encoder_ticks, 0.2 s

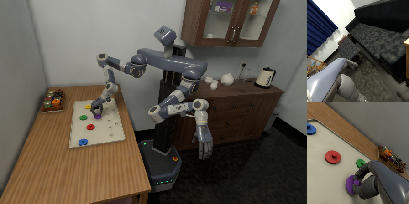R joints 74 93 -115 123 41 -76 110, 397 -346 40, 0 1 -100, 69 -73 -1, 9, tips 16 34 124, 23 57 125, 7 58 125, -10 40 62, -21 40 56. L joints -20 62 65 116 -46 -94 -36, 421 415 145, 0 -1 -100, -77 -64 0, 96, tips 15 12 123, 21 -106 124, 4 -106 125, -13 -107 122, -28 -104 102. Torso joints 515. Base. Camera 1164 498 817, -77 -39 -50, -50 86 9
2890,3107,738,3447,2511,1183,3294,9,16,34,124,23,57,125,7,58,125,-10,40,62,-21,40,56,1826,2748,2790,3370,1521,973,1635,96,15,12,123,21,-106,124,4,-106,125,-13,-107,122,-28,-104,102,515,0,0,2048

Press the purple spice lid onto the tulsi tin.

2960,3149,763,3417,2554,1257,3208,0,17,49,119,22,49,122,6,51,122,-10,40,60,-20,40,55,1824,2744,2794,3371,1525,976,1636,96,15,12,123,21,-106,124,4,-106,125,-13,-107,122,-28,-104,102,518,0,0,2048
